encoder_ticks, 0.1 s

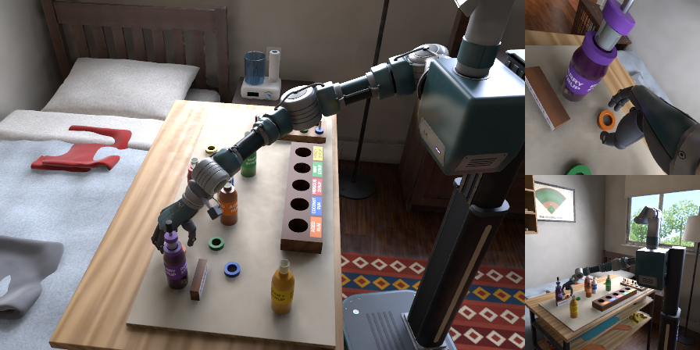R joints 69 9 -84 47 52 -46 35, 737 20 40, 0 0 -100, 97 24 0, 50, tips 15 14 124, 24 80 125, 6 79 125, -10 40 66, -22 39 59. Torso joints 719. Base. Camera 630 845 934, -11 -77 -63, -99 13 2
2838,2148,1096,2578,2643,1529,2442,50,15,14,124,24,80,125,6,79,125,-10,40,66,-22,39,59,719,0,0,2048

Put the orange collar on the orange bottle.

2829,2142,1096,2565,2636,1542,2442,51,15,14,124,24,80,125,6,79,125,-10,40,66,-21,40,59,719,0,0,2048
